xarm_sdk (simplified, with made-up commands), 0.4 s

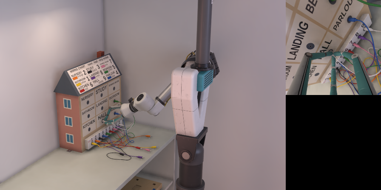R 638 -399 111, 84 -3 -55, -55 3 -84, 3, tips 0 -9 198, 5 4 199, -7 5 199. Base. Camera -472 1439 1011, 41 -85 -33, -90 -43 -1
arm.set_servo_cartesian([637.5, -399.4, 111.0, -123.3, 0.2, -92.4])
arm.set_gripper_position(15)
arm.move_thumb(0.0, -8.9, 197.7)
arm.move_index(4.9, 4.2, 198.9)
arm.move_middle(-6.9, 5.0, 199.0)
base.move(0.0, 0.0, 0.0)

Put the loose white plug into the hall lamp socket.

arm.set_servo_cartesian([638.5, -399.0, 111.2, -123.2, 0.2, -92.4])
arm.set_gripper_position(79)
arm.move_thumb(0.0, -15.5, 199.3)
arm.move_index(13.8, 7.8, 199.3)
arm.move_middle(-13.7, 7.5, 199.3)
base.move(-0.2, 0.1, 0.0)
